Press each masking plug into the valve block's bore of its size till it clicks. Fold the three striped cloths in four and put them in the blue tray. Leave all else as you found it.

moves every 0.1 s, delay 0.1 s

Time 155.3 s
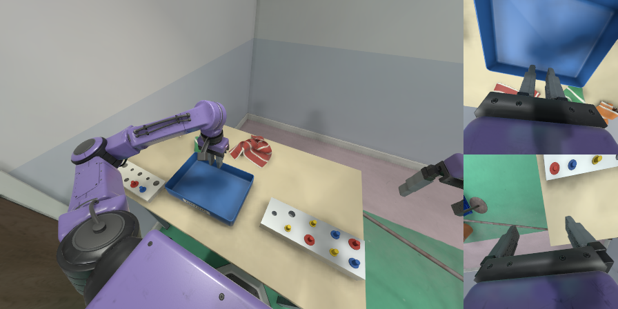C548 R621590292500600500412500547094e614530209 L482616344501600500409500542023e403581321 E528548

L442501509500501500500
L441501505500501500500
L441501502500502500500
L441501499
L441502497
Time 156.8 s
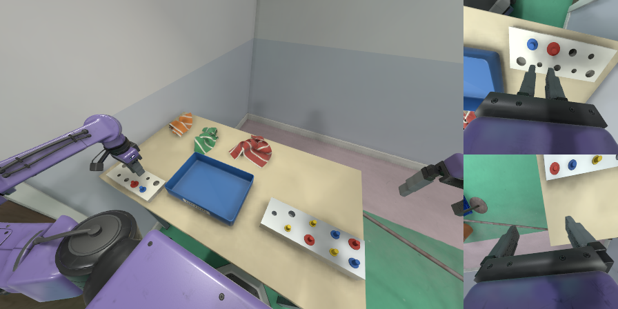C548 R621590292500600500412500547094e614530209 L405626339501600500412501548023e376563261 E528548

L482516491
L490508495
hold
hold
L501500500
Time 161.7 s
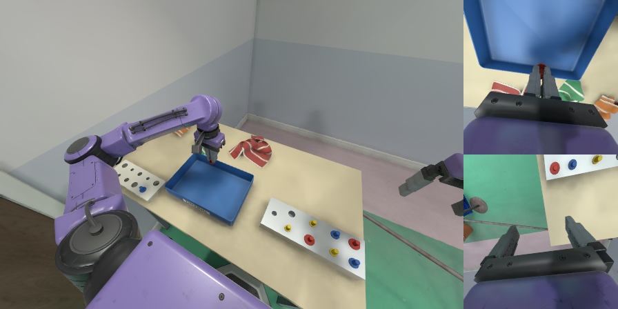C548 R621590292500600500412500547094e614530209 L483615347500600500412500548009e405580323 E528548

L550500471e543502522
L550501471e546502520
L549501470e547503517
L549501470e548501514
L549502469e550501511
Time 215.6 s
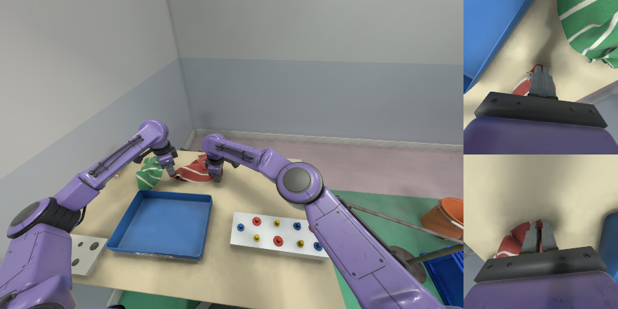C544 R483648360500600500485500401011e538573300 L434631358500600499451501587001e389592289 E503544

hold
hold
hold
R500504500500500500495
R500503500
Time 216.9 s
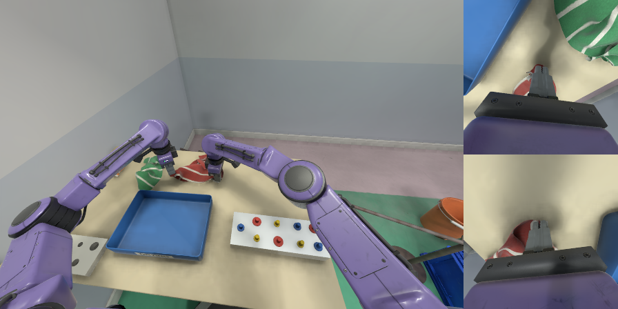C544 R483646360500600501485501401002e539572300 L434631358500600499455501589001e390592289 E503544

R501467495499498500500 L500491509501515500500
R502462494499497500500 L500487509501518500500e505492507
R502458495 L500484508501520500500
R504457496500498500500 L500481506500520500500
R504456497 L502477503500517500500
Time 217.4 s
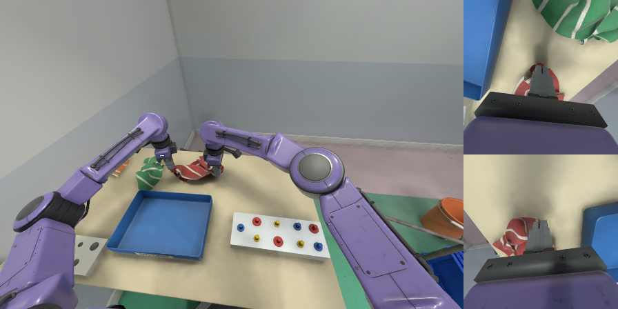C544 R484630358500600500488500401002e543562300 L434626362500600500480500598001e392590291 E503544

R506456499e507481497 L503472502500513500500
R508455500499499500500e507483496 L506465500501509500500e501477506
R510455499e508483496 L508460499500508500500
R512457499 L510457499500507501500
R513458498500500500500 L512456498500507500500
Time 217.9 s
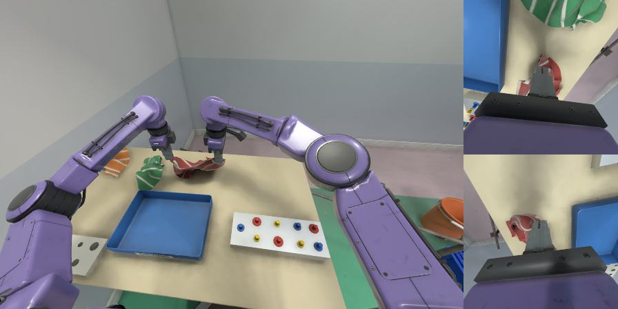C544 R487610357500600500490500401002e546552298 L436611363500600500498500600001e393582294 E503544

R514461498 L514456498500507500500
R517463498 L516457498500507500500e510464506
R522466497 L522460497500507500500e512462505
R529468496 L526464496500505500500e515467506
R534471494 L533470494
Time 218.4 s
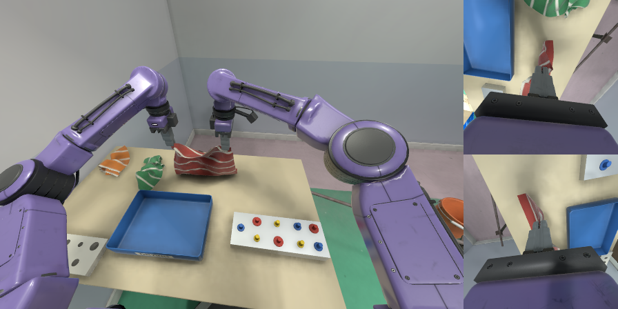C544 R495593356500600500490500401002e552543296 L443592362500600500509500600001e397567297 E503544

R538475493 L537475493500502500500
R541480491 L540479491500501500500e520476505
R542483490 L541482489
R543485488e541491489 L542485488
R543487487 L542487487
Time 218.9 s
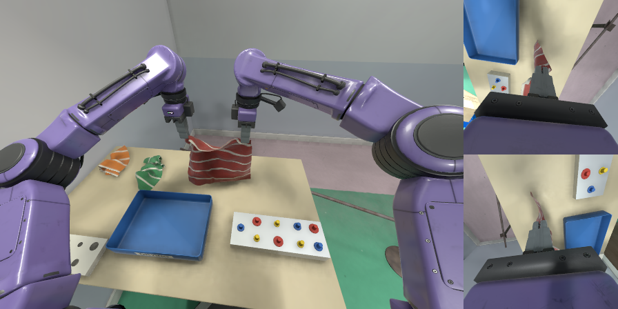C544 R513582353500600500490500401002e567535291 L460581358499600500511500599001e406556300 E503544

R543489487 L543489487
R544491488 L544491487
R544493487 L544492487e527492506
R544494487 L544494487e528493506
R544495486 L544495486e528494505
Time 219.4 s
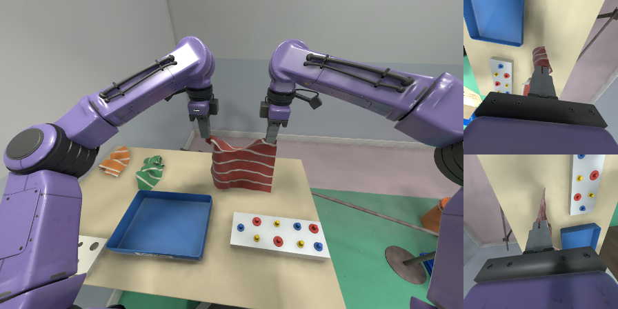C544 R532578347499600500490500401002e585532284 L480577352499600500511500599001e417549302 E503544

R544496487 L544496486e529493504
R540497488 L540497487
R534498490 L534498489
R526499492 L526499492
R518500494e514505492 L518500495
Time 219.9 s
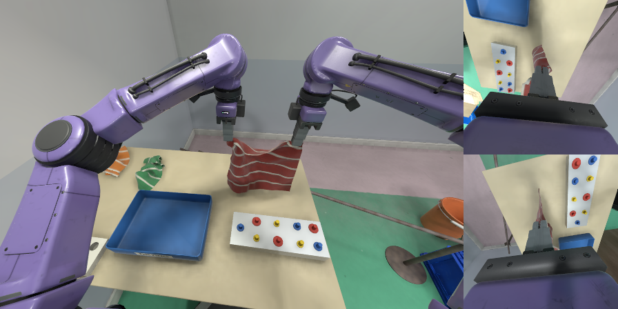C544 R550576341499600500490500401002e600533276 L498576346499600500511500599001e429546304 E503544

R510500497 L510500497
hold
hold
hold
hold
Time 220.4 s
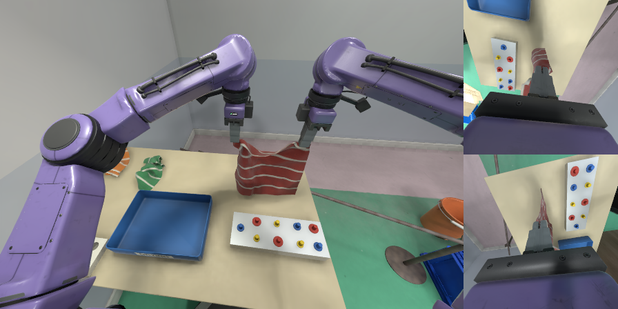C544 R554577340500600500490500401002e604535273 L502576345500600500511500599001e433545304 E503544

hold
hold
hold
hold
hold
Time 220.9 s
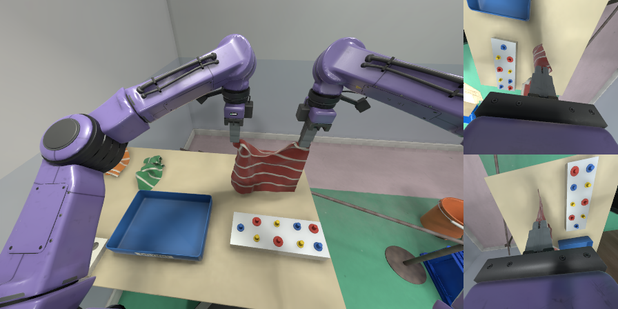C544 R554577340500600500490500401002e604534274 L502576345500600500511500599001e433545304 E503544

R501499497 L499499498
R503497494 L498498496
R505495491 L497496492
R506493488 L496494489
R507492485 L495492487
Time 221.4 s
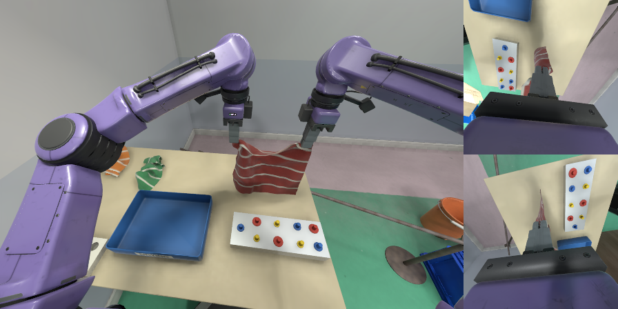C544 R556576338500600500490500401002e605534272 L501575343500600500511500599001e432545303 E503544

R508491483 L494492485e489496497
R509490482 L493492484e488496496
R509490482 L493491484e488495495
R508491483 L494492486
R507493485 L495493488
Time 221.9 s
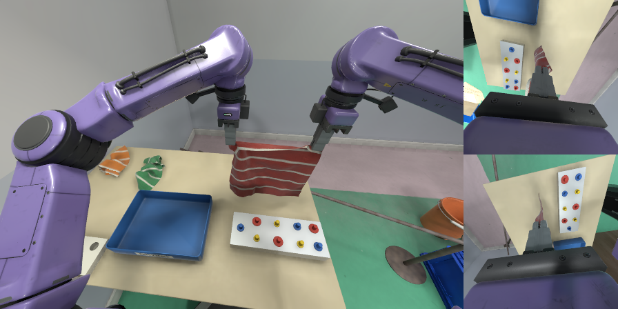C544 R559571330499600500490500401002e609533266 L498571337500600500511500599001e427542302 E503544

R507495489 L495495491
R506496492 L496496494500499500500
L497498497
hold
hold
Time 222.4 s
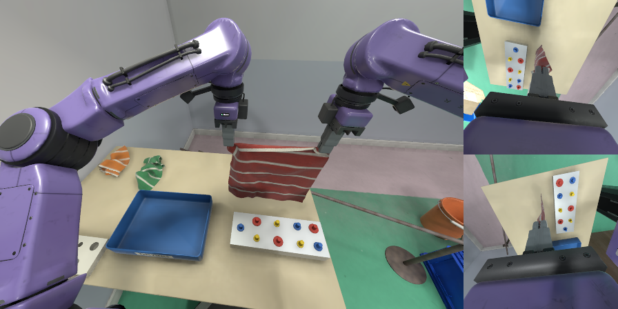C544 R561569326499600500490500401002e612533262 L498569333501600500511500599001e424540300 E503544

L497500501
hold
hold
L498500501
hold
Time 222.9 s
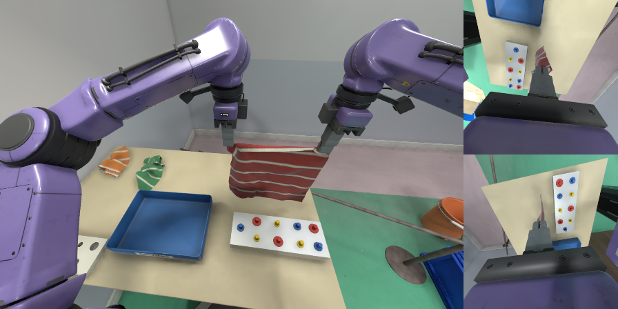C544 R561569326499600500490500401002e612533262 L497569333501600500510500599001e424540300 E503544

hold
hold
hold
hold
hold
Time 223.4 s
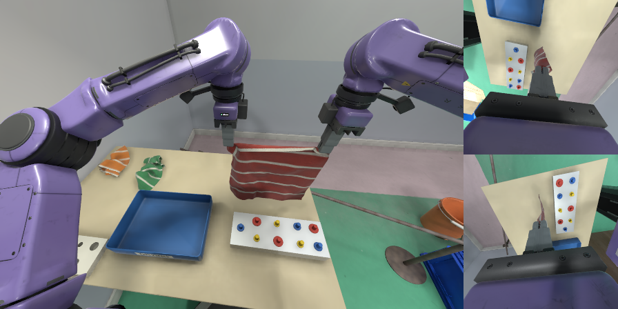C544 R561569326499600500490500401002e612533262 L497569333501600500510500599001e424540300 E503544

hold
hold
hold
hold
hold
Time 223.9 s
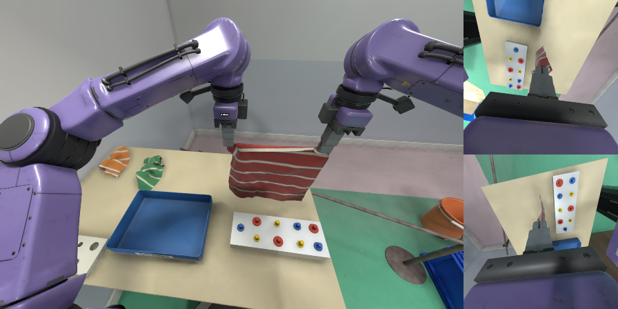C544 R561569326499600500490500401002e612533262 L497569333501600500510500599001e424540300 E503544

hold
hold
hold
hold
hold
hold
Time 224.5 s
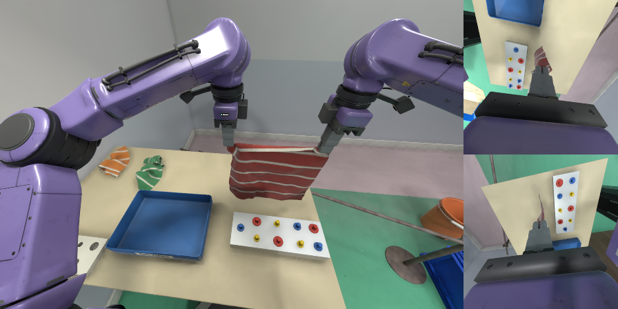C544 R561569326499600500490500401002e612533262 L497569333501600500510500599001e424540300 E503544

hold
hold
hold
hold
hold
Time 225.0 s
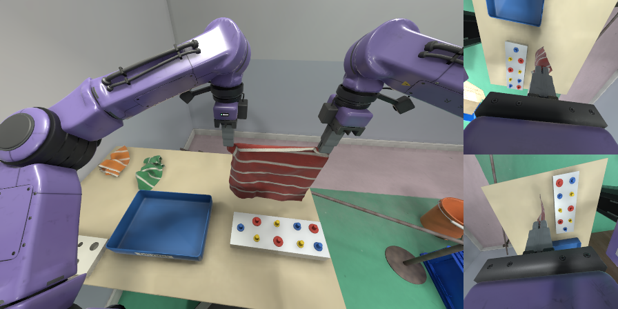C544 R561569326499600500490500401002e612533262 L497569333501600500510500599001e424540300 E503544

hold
hold
hold
hold
hold
hold
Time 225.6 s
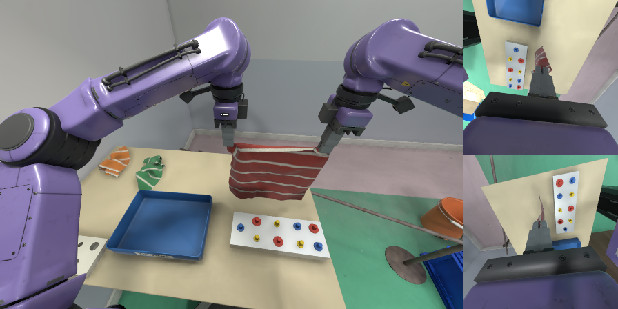C544 R561569326499600500490500401002e612533262 L497569333501600500510500599001e424540300 E503544

hold
hold
R502500505501501499500 L499500506
R503500510 L499500511501500501500
R504500517502500498500 L500501518502500501500
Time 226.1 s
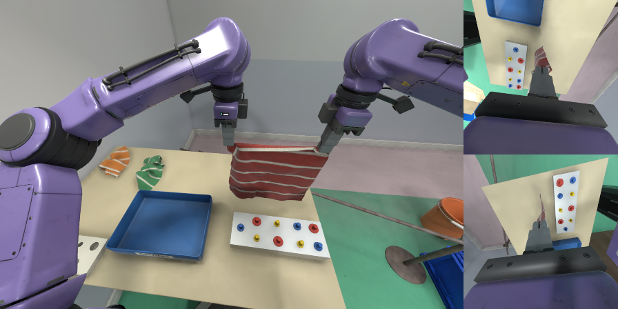C544 R561569327499600500489500401002e612533262 L498569334501600500510500599001e424540300 E503544

R504500523503500498500 L501501524503500500500
R504500530505500498500e493504515 L502501530505500500500e512509507
R504500534506500499500 L502500534506500500500e515510508
R505501537506500499500 L502501537506500500500e517510507
R505501538506500499500 L503501538506500500500e518509506
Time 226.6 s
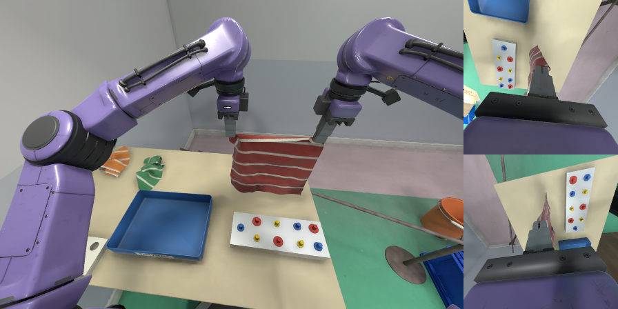C544 R562569338500600506489506401002e609534267 L499569345501600506511494599001e429543302 E503544

R505501538507500498500 L503502538507500500500e519510506
R504501538508500498500 L503501538508500500500e519509505
R504502538508500498500 L503502538508500500500e520509504
R505502538509500499500 L503501538509500500500e520509503
R505502538509500499500 L504502538510500500500e519509503
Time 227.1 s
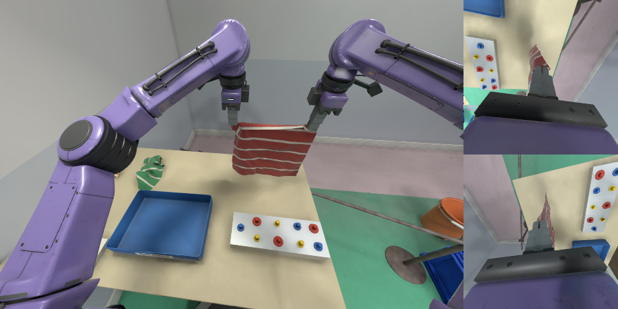C544 R564570355501599515490515402002e603536275 L501570362502599515511484598001e438547305 E503544

R505503538511500498500 L504503539511500500500e518509502
R504504539513501498500 L503504539513499499500e513508502
R503506537515501498500 L503506537515499499500e506509503
R502510529515500498500 L502510529515500499500
R502515518513500498500 L502515519513500499500
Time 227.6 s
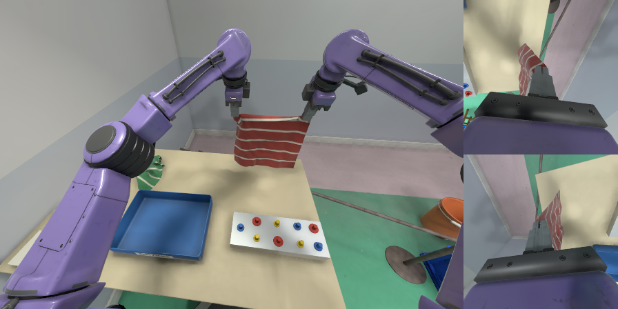C544 R565571372503594533489533406002e600540281 L503572379504594533510467594001e446551306 E503544

R501523505507500499500 L499523505507500499500
R500529495501500500500 L499529495502500500500
R499532488497500500500 L498533488497500500500
R499533484495500500500 L497533485495500501500e486515504
R499530480493500500500 L497530480493500501500e487513503
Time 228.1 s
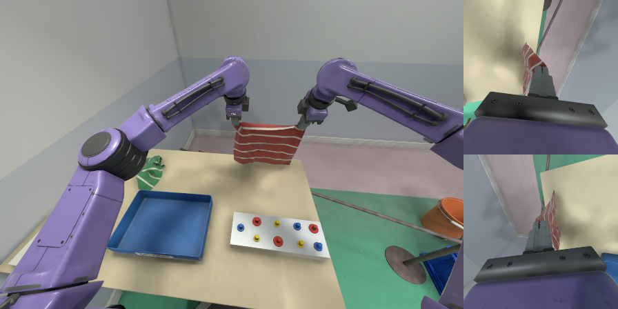C544 R565583372504592538490539408002e605543279 L503583379505592538510461592001e438556308 E503544

R498527476492500501500 L497527475492500501500e486511502
R497524472491500501500 L496524472492500501500e485508501
R497521469492500501500 L495522470492500501500e484506500
R497520468492500500500 L496520469492500501500e485504499
R498519468492500500500 L496519468491500501500e486504499
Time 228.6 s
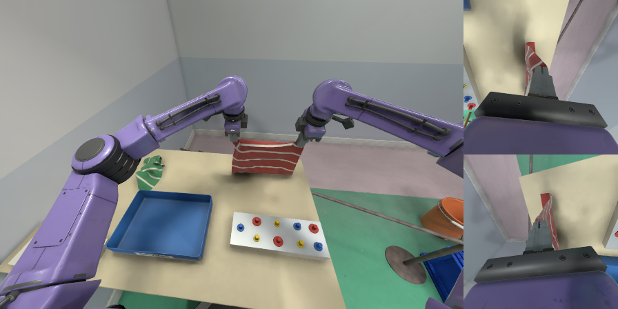C544 R564594360502596528490528404002e609546277 L502594367503596528510472595001e431560309 E503544

R497520468491500501500 L496520468491500501500e487504499
R497520469492500501500 L496521469492500501500e487505499
R497521469492500501500 L496521469492500501500e488505499
R497521470492500500500 L496521470493500501500e489505499
R498521470492500500500 L496521470493500501500e490505499
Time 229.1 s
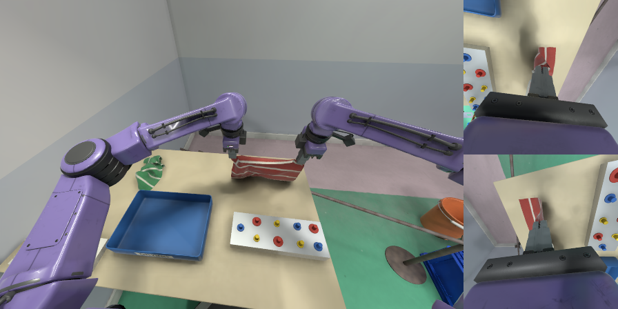C544 R562604346501599516490516402002e614548272 L500603353502599516511484598001e425563308 E503544

R497521470493500500500 L496522470493500501500e490507499
R497521470493500501500 L496522470492500501500e491507499
R497521471493500501500 L496522470492500501500e491508499
R498519473493500500500 L497519473493499501500e493506499
R498517477494500500500 L497517477494500501500e496507500
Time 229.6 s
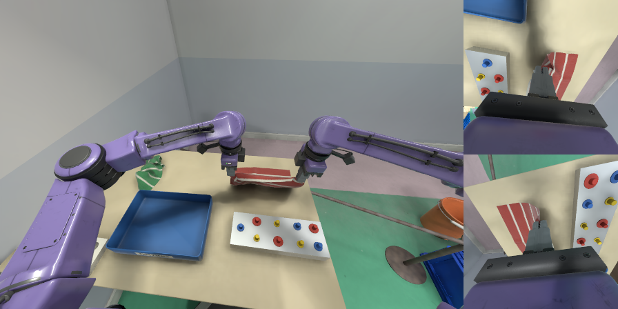C544 R561613333500600506490506401002e618550269 L499613340501600505511494599001e420566308 E503544

R499513482495500500500 L498513483496500501500
R499509487 L498510487497500501500
R500505493
R500502497 L499503496
hold
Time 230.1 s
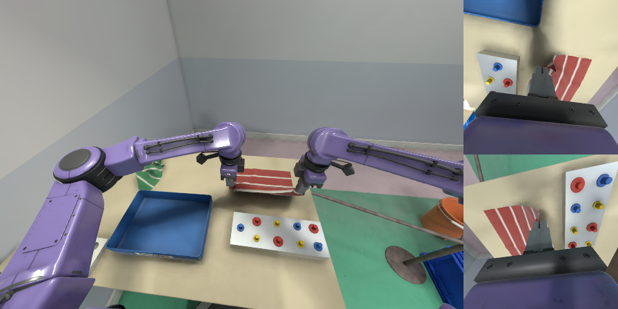C544 R560618327500600500490500401002e619552268 L498618333500600501511499599001e418568307 E503544

hold
hold
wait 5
R501501503 L500500503
R501501507 L501501506
R502502512 L501502511
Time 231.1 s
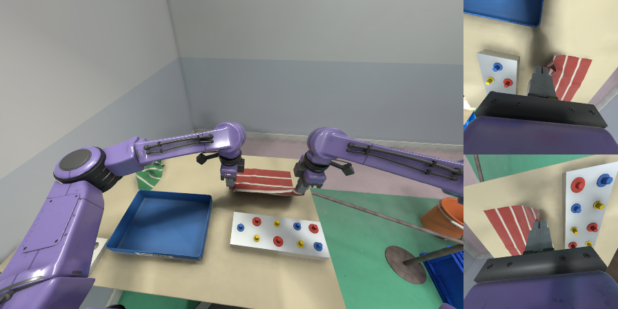C544 R560618327500600500490500401002e619552268 L498618334500600500511500599001e418568307 E503544

R503503516e495504509 L502503514
R504505520 L503505518
R504507524 L504507521
R504508526 L504508522
R504509526 L504509522e512509503
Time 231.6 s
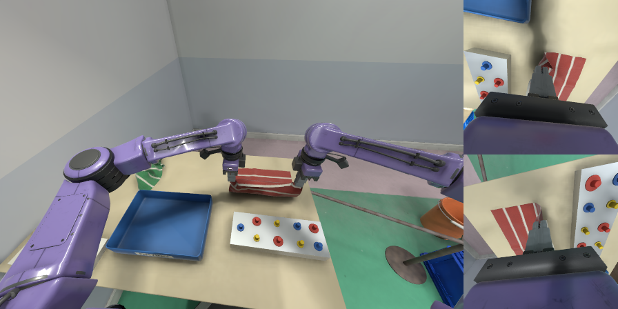C544 R562620335500600500490500401002e617553272 L500620341500600500511500599001e422569308 E503544

R504510525 L503510522e512511503
R504511525 L503511522e513511503
R504512524 L503512521e513511503
R504514523 L504515520
R503515522e490510514 L503516519
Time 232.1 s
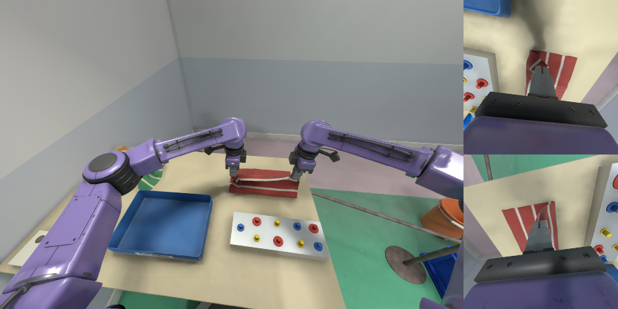C544 R563625347500600500490500401002e612555279 L501625351500600500511500599001e428574310 E503544

R503517522 L503517518
R503518521 L502518517
R503519519 L503519516
R503520518 L502521515
R503521516 L502521514
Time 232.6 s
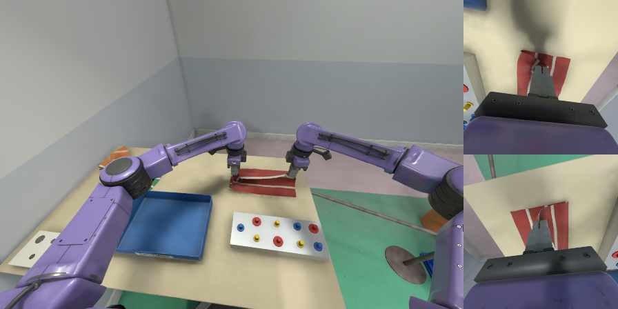C544 R565633356500600500490500401002e607560285 L503633359500600500511500599001e434578310 E503544

R502520514 L501520512
R501518511 L501517510
R501513508 L501514507
R501510505 L501511505
R501505503
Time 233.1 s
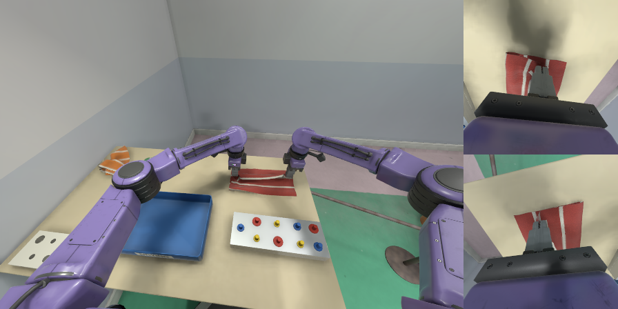C544 R565641361500600500490500401002e603564289 L503641363500600500511500599001e438582310 E503544

hold
L499500500
hold
hold
hold
R500498500500500500518 L499498499500500500519
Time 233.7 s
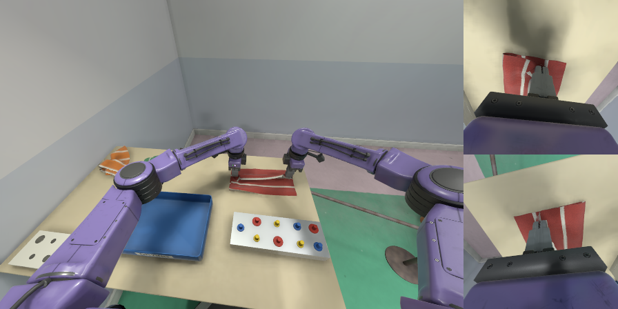C544 R565642362500600500490500401002e602565290 L504642364500600500511500599001e439583310 E503544

R500497500500500500540 L499497497500500500540
R500497500500500500540 L499497497500500500534
R500499500500500500515
hold
R500500500500500500535 L500500500499500500535
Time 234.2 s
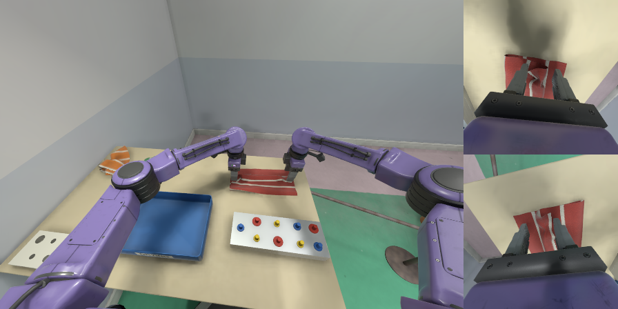C544 R566642362500600500490500401050e602564290 L503642363500600500511500599050e438582310 E503544

hold
L500500500500500500500
Le500503500
hold
hold
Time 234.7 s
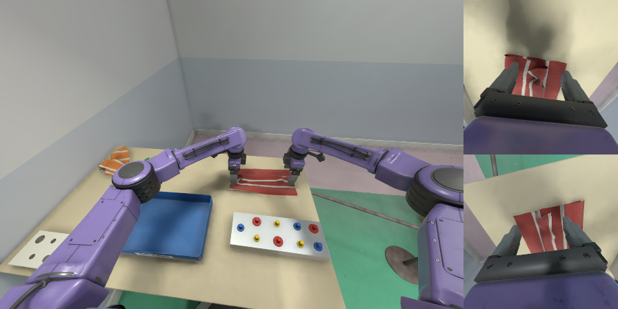C544 R566642362500600500490500401085e602564290 L503642363500600500511500599085e438582310 E503544

hold
R498500499500500500480 L502500499501500500480
R497500497501500500500 L504500497
R494500495502500500500 L507500496502500500500
R492500494504500500500 L509500494503500499500
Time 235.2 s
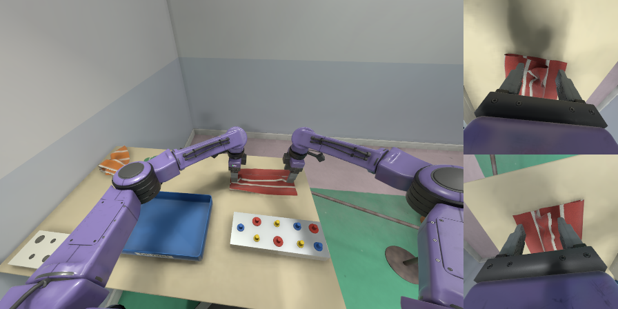C544 R565641362500600500490500401065e602564290 L504642363500600501511499599065e438583310 E503544

R490501493505501499500e506500496 L512501494505500499500
R488502494507500499500 L513502495507500499500
R488504496510500499500 L514503497510500499500
R489505500512500499500 L514504500513500499500e496505499
R493505506512500499500 L510505506512500499500
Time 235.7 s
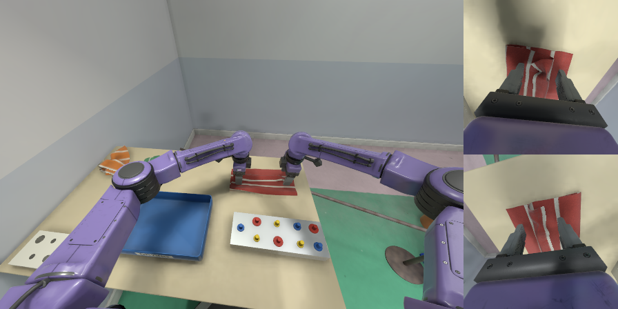C544 R561642359501599510489510401065e605564287 L509642361501600510510490599065e438582310 E503544

R498504512509500499500 L506505512510500499500
R501503516506500499500 L502503517507500499500
R502502518504500499500 L502501518505500499500
R502500518503500500500 L502499519504500499500
R502499518503500500500 L501498518504500499500
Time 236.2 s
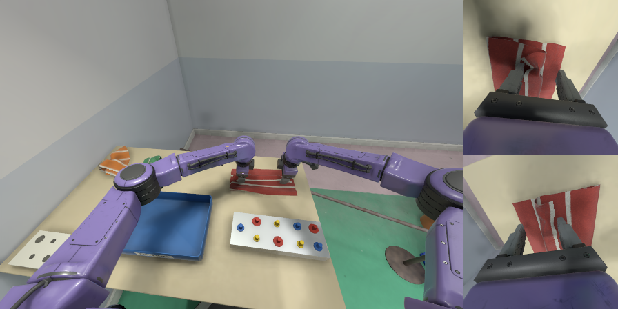C544 R559644364503597523490523403065e605564288 L512644366502597524510476597065e439584310 E503544

R502498518503500500500 L501498518505500500500
R501498518503500500500 L502498518505500500500
R502498518503500499500e494506505 L502499518505500500500e508503499
R502499518503500499500 L501498518505500499500e505503499
R502499518504500499500 L502499518506500499500e506503499
